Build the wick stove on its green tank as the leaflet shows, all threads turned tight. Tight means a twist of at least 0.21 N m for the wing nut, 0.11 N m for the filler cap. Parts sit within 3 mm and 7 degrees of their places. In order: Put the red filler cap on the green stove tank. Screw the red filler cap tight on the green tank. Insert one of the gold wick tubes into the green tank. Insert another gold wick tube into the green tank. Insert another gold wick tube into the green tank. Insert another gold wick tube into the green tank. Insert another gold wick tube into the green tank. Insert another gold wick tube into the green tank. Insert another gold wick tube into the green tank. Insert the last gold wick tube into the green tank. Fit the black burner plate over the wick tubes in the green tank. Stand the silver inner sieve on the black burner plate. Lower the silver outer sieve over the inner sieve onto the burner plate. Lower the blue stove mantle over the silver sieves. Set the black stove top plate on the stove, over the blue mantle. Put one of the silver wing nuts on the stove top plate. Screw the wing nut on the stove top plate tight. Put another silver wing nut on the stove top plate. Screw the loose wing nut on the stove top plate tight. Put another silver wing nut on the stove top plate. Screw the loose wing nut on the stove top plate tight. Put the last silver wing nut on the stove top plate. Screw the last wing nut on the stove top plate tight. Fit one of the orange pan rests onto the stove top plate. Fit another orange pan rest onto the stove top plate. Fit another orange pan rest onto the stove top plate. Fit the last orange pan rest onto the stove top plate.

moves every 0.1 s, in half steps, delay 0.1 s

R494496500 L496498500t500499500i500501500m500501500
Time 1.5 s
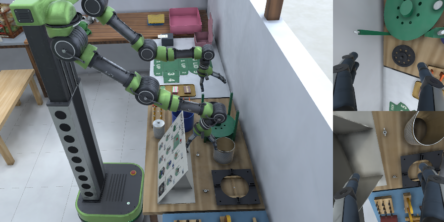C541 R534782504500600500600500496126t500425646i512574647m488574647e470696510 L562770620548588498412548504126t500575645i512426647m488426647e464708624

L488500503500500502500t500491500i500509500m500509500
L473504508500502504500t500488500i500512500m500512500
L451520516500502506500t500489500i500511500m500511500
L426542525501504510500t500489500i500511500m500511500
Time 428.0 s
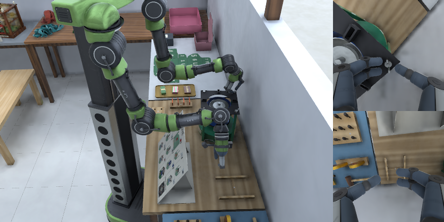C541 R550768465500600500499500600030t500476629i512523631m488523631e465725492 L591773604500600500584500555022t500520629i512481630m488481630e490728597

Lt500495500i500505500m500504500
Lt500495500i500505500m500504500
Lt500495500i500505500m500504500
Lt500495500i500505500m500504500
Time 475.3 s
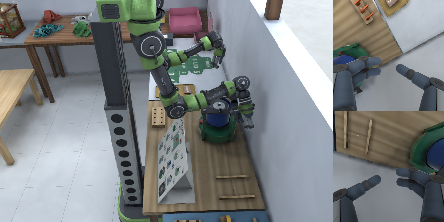C541 R589768525500600500461500592030t500476629i512523631m488523631e500725517 L575759650500600501563500578030t500524629i512477631m488477630e482728622

L544524371498526500500
L544524371498526500500
L544522369498526500500
L544520371498526498500
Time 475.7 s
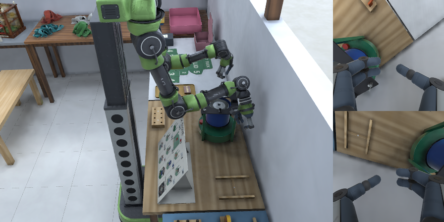C541 R589768525500600500461500592030t500476629i512523631m488523631e500725517 L583764627499600500574500567030t500524629i512477631m488477630e486727619

L539520380498524498500
L535518396498522500500
L525518421498516500500
L518514444498512500500
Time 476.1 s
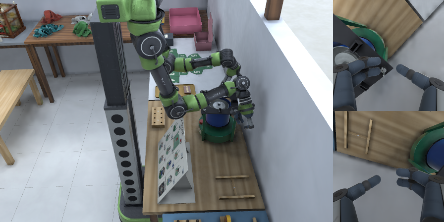C541 R589768525500600500461500592030t500476629i512523631m488523631e500725517 L590767608499600500582500557030t500524629i512477631m488477630e492726616

L508510471
hold
L498500498
hold
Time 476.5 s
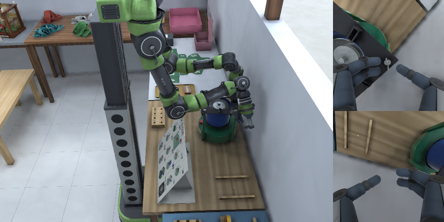C541 R589768525500600500461500592030t500476629i512523631m488523631e500725517 L591769604499600500584501554030t500524629i512477631m488477630e493726615

hold
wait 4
L498510498t500501500m500499500
L497522495502502498500t500496500i500505499m500504500
L497528495t500495500i500506499
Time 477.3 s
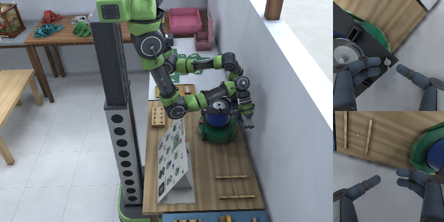C541 R589768525500600500461500592030t500476629i512523631m488523631e500725517 L591769604500600500584501554030t500524629i512477631m488477630e493726615

L498524498m500505500
L498516500t500495500i500505500m500505500
Lt500495500i500505500m500505500
Lt500495500i500505500m500505500
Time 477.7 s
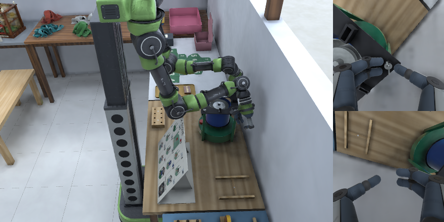C541 R589768525500600500461500592030t500476629i512523631m488523631e500725517 L591774604500600501584500554018t500518629i512483630m488483630e492726615

Lt500495500i500505500m500505500
Lt500495500i500505500m500505500
L498498500t500501500i500505500m500505500
Lt500501500i500499500m500505500
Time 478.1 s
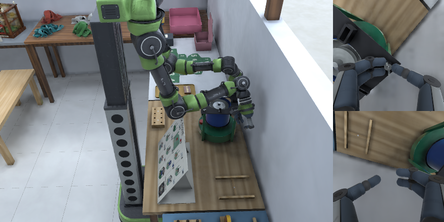C541 R589768525500600500461500592030t500476629i512523631m488523631e500725517 L591774604500600500584500554009t500514630i512488631m488488630e492726615

L498498500500504500500i500499499m500505500
L498498500500526500500t500499499i500501499m500499500
L500500500500552500500t500492495i500507497m500503497
L498500502498572500500t500487492i500511495m500507495
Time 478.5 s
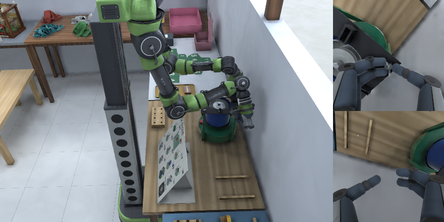C541 R589768525500600500461500592030t500476629i512523631m488523631e500725517 L591774603500600501589500546009t500515630i512487631m488491631e491726616

L498500502498574500500t500486491i500513493m500509494
L498498502500554498500t500487492i500516492m500508496
Lt500488493m500505497
Li500517491
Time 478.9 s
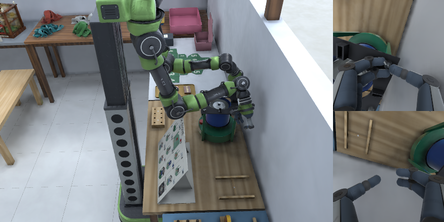C541 R589768525500600500461500592030t500476629i512523631m488523631e500725517 L591773603501600500599499511002t500510626i512486632m488497627e488727617

Li500517490
hold
hold
L497502504500486502500t500494497i500509496m500502499
L499502504500472502500t500500499i500501500m500501500
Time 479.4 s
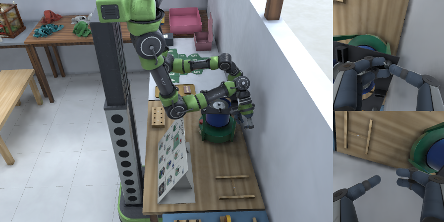C541 R589768525500600500461500592030t500476629i512523631m488523631e500725517 L591773603501600500600499509002t500510626i512485632m488497627e488727617

L499502504500474500500t500502500i500499500m500499500
Lt500503500i500497500m500497500
Lt500505501i500496500m500496500
L497500504t500510501i500492499m500487501
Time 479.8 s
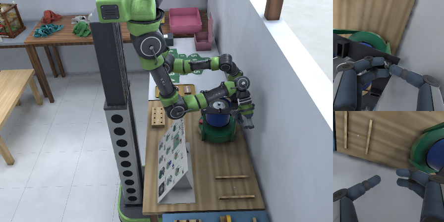C541 R589768525500600500461500592030t500476629i512523631m488523631e500725517 L591773603501600500598499521004t500511626i512484632m488495627e489727617

L496488501500500502500t500510502i500494499m500484503
L496476501t500506502i500497499m500482504
L496468499t500503502i500500499m500488503
L496470499m500497501
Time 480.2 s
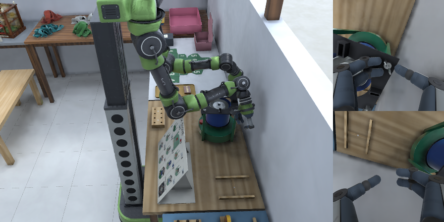C541 R589768525500600500461500592030t500476629i512523631m488523631e500725517 L591771604500600500598500522026t500521628i512478631m488479630e489727617

L498480500m500502501
L498490500
hold
Lm500501500
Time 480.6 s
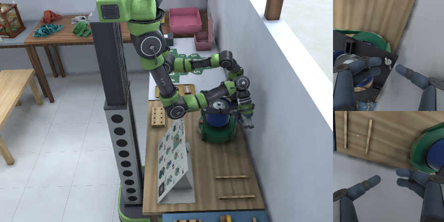C541 R589768525500600500461500592030t500476629i512523631m488523631e500725517 L591768604500600500598500522026t500522629i512478631m488479631e490727617

hold
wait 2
R498476500 L494488501500494500500
R498454500 L490478503500486500500
R498442500 L483472508500476500500
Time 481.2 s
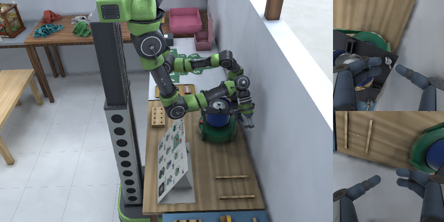C541 R589766525500600500461500592030t500476629i512523631m488523631e500725517 L590767604500600500597500524026t500522629i512478631m488479631e490727617

R496448499 L477476509500466500500
R496466499 L472480512500460500500
L468484512500456500500
L468486512500456500500
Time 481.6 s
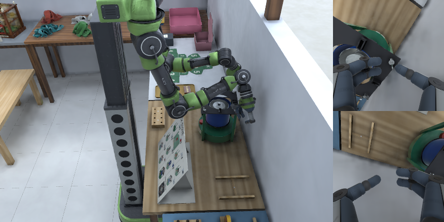C541 R589758525500600500461500592030t500476629i512523631m488523631e501724517 L586763606500600500589500546026t500522629i512478631m488479631e488727617

L468488512500456500500
L468488514500456500500
L468486514500454500500
L468484514500454500500
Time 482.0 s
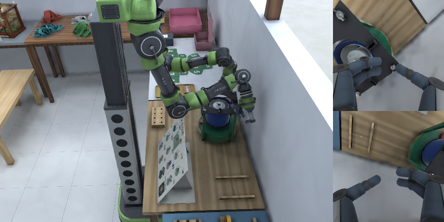C541 R589758525500600500461500592030t500476629i512523631m488523631e501724517 L581761608500600500573500568026t500522629i512478631m488479631e486727617

L468484512500456500500
L468484512500456502500
L470484512500456502500
L472484512500460502500
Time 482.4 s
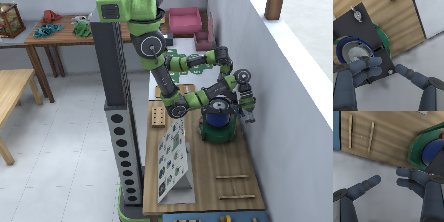C541 R589758525500600500461500592030t500476629i512523631m488523631e501724517 L575758610500600499552500585026t500522629i512478631m488479631e486727617

L476484511500466500500
L481488507500474500500
L485490504502482500500
hold
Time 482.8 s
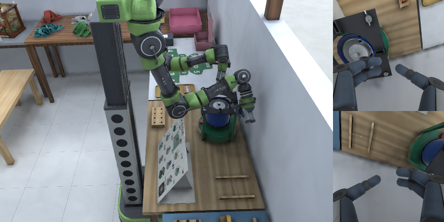C541 R589758525500600500461500592030t500476629i512523631m488523631e501724517 L572756612501600499537500593026t500522629i512478631m488479631e486727617

L494496501500496500500
hold
hold
L498500500
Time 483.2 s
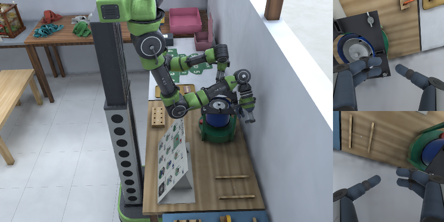C541 R589758525500600500461500592030t500476629i512523631m488523631e501724517 L572756612501600500534500594026t500522629i512478631m488479631e486727617

hold
hold
hold
L498500498
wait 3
B500499501
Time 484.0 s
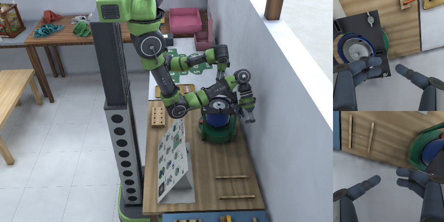C541 R589758525500600500461500592030t500476629i512523631m488523631e501724517 L572756612500600500535500594026t500522629i512478631m488479631e486727617

B497496508
B492489523
B487481539
B483474552
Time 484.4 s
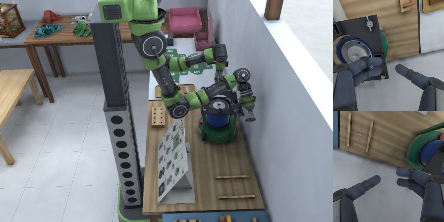C541 R589758530500600500455500589030t500476629i512523631m488523631e501724516 L566757616500600499528501596026t500522629i512478631m488479631e479727614

B480470562
B478467568
B477466570
B479467567
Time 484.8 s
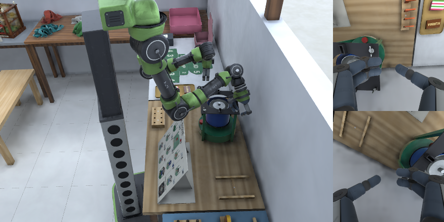C541 R583758542500600500438500579030t500476629i512523631m488523631e502724512 L544756621501600500509500600026t500522629i512478631m488479631e461727604

B482471559
B485477548
B489484535
B494491520
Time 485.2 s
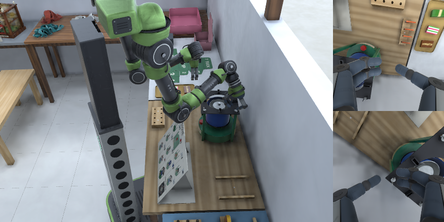C541 R580758550500600500428500569030t500476629i512523631m488523631e503724510 L530756623501600500495500600026t500522629i512478631m488479631e451727595

hold
hold
R498498503
hold
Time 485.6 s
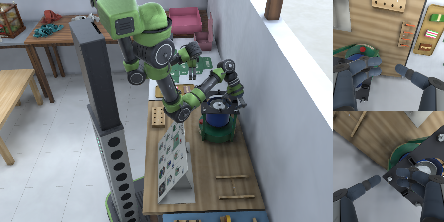C541 R580758552500600500426500568030t500476629i512523631m488523631e503724509 L528756624501600500493500600026t500522629i512478631m488479631e448727593

hold
hold
hold
hold
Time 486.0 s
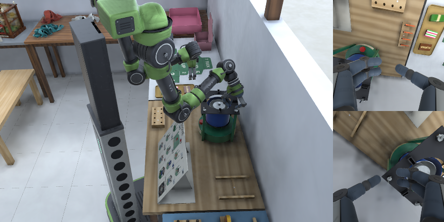C541 R579758552500600500426500568030t500476629i512523631m488523631e503724509 L528756624501600500493500600026t500522629i512478631m488479631e448727593

hold
hold
Lt500502503i500499502m500498502
Lt500514512i500488511m500487511
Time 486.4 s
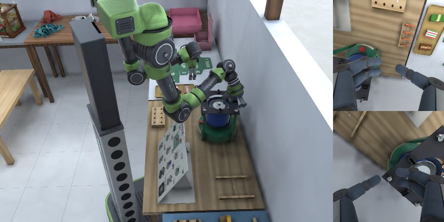C541 R579758552500600500426500568030t500476629i512523631m488523631e503724509 L528756624501600500493500600026t500522629i512478631m488479631e448727593

Lt500533518i500468517m500468517
Lt500544513i500459514m500459514
Lt500538505i500464506m500464506
hold
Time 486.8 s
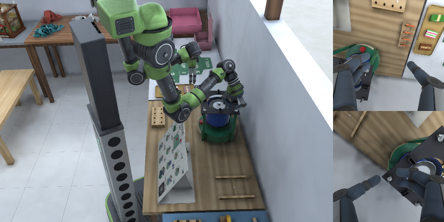C541 R579758552500600500426500568030t500476629i512523631m488523631e503724509 L528756624501600500493500600108t500565647i512439649m488439649e448727593

Lt500511498i500487498m500487498
Lt500504499
hold
R490494494 L496500500500496500500t500491500i500508499m500508499
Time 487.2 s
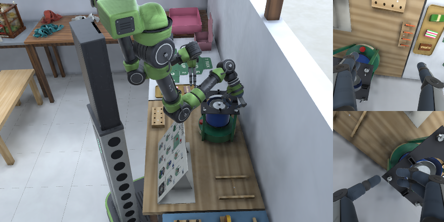C541 R579758552500600500426500568030t500476629i512523631m488523631e503724509 L528756624501600500493500600126t500575645i512427647m488427647e448727593

R475486484 L492504505500490500500t500488500i500511500m500511500
R454486471 L487520513500478500500t500488500i500511500m500511500
R436490459 L480542520499468502500t500489500i500511500m500511500
R432494457 L474562526501460503500t500489500i500511500m500511500
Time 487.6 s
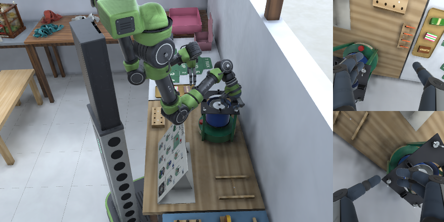C541 R575757549500600500426500568030t500476629i512523631m488523631e500725507 L527758625501600500485500599107t500563646i512438647m488438647e448727593

R441494463 L470574528501454503500t500489500i500511500m500511500
R462496474 L469578530501452503500t500489500i500511500m500511500
R481498485 L470580533499452502500t500489500i500511500m500511500
L470580533498452503500t500489500i500511500m500511500
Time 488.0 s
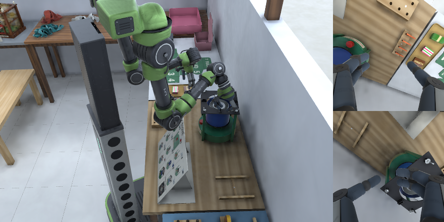C541 R565756542500600500426500568030t500476629i512523631m488523631e492727499 L521773631499600499455500589078t500548646i512453647m488453647e447727594

L468580532498452503500t500489500i500511500m500511500
L466578531499452502500t500489500i500512500m500512500
L465576530499452502500t500488500i500512500m500512500
L464572531499452502500t500488500i500512500m500512500
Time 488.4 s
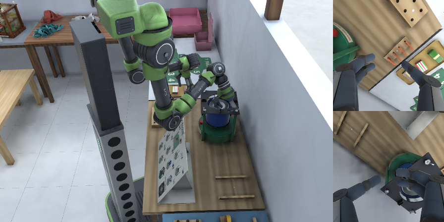C541 R565756542500600500426500568030t500476629i512523631m488523631e491727499 L516787637498600497431500572051t500535646i512466647m488466647e448727595

L464570531497452501500t500487500i500513500m500513500
L462568530497452501500t500487500i500513500m500513500
L463564529496452502500t500496499i500503499m500503499
L462560526496454502500t500487496i500510497m500510497
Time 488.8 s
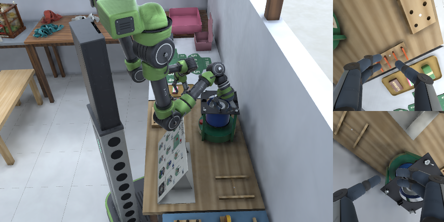C541 R565756542500600500426500568030t500476629i512523631m488523631e491727499 L510798642498600495415501552026t500522646i512479647m488479647e450727598

L462554526496454502500t500496499i500503499m500503499
L460550522497454501500t500488496i500510497m500510497
L460542522499452502500t500502502i500500501m500500501
L463536517497454501500t500496499i500503500m500503500
